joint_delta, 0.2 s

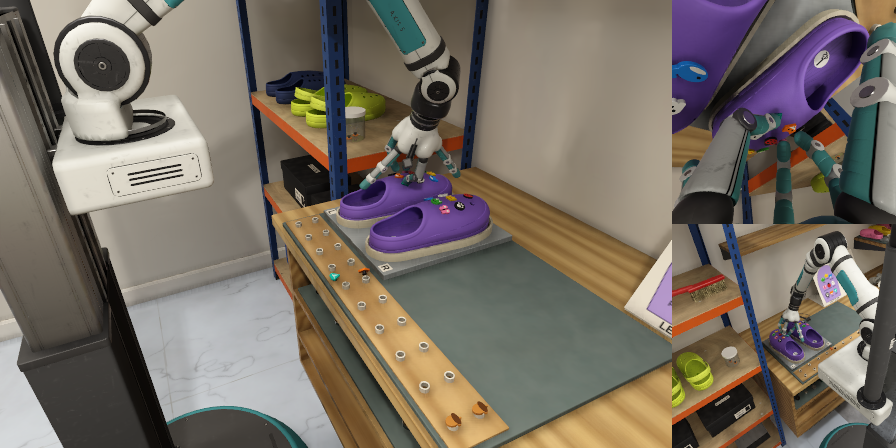R joints 6 46 99 39 45 -119, 606 58 127, 0 45 -89, 13 89 44, 26, tips 0 -21 147, 113 -37 129, 13 17 147, -13 17 147, -112 -36 130. Torso joints 824. Base. Camera 84 -767 541, 34 80 -49, 91 -41 -5

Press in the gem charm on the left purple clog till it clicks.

R496509497505494496501t500501500i500500500m499499500r500500500l500500500 B500500500
